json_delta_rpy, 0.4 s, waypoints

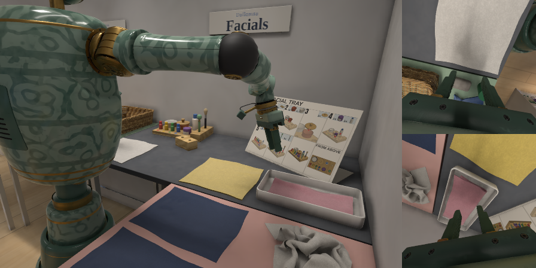R 351 -600 163, -1 -31 -95, 78 60 -20, 34. L 356 230 144, 0 1 -100, -100 -2 -1, 54. Base. Camera -417 -748 448, 83 47 -31, 49 -87 1

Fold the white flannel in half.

{"right": {"position": {"x": 8.6, "y": 126.7, "z": 3.8}, "rotation": {"roll": 3.1, "pitch": -0.8, "yaw": -6.4}, "grip": 0.32}, "left": {"position": {"x": 0.4, "y": 0.1, "z": -1.4}}}
